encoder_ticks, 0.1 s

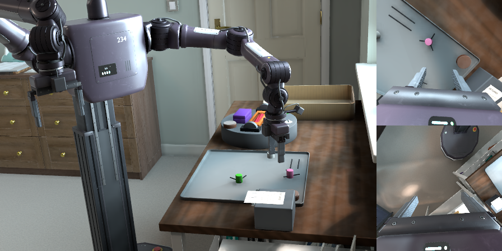R joints -9 134 22 119 -73 41 138, 399 -315 399, 0 0 -100, 0 100 0, 110. L joints 79 49 -92 70 -78 -3 -1, 545 346 119, -1 -1 -100, 93 -38 0, 65. Torso joints 759. Base. Camera 1628 -737 778, -78 53 -33, 58 81 -9
1943,3571,2300,3399,1222,2515,3616,110,2943,2602,1004,2848,1163,2011,2038,65,759,0,0,2048

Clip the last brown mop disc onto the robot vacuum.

1945,3572,2300,3398,1220,2518,3614,110,2972,2470,935,2670,1193,2067,2015,65,757,0,0,2048
